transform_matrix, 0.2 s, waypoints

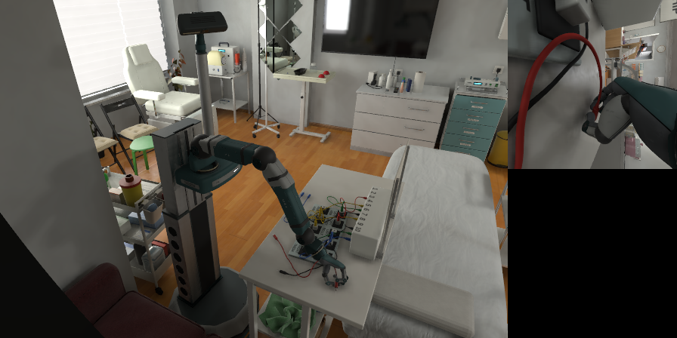R 760 -48 851, 37 -49 -79, 80 60 1, 1, tips 17 35 106, 18 58 108, 7 43 74. Base. Camera 1026 -962 1915, -51 71 -49, 82 57 -3
matrix: -0.466 0.803 0.371 0.760 0.636 0.596 -0.491 -0.048 -0.616 0.007 -0.788 0.851; gripper: 0.001; thumb: 0.017 0.035 0.106; index: 0.018 0.058 0.108; middle: 0.007 0.043 0.074
base: 0.000 0.000 0.000

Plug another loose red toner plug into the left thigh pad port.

matrix: -0.472 0.806 0.357 0.758 0.637 0.592 -0.493 -0.049 -0.609 -0.005 -0.793 0.846; gripper: 0.000; thumb: 0.018 0.038 0.104; index: 0.019 0.054 0.106; middle: 0.007 0.043 0.071
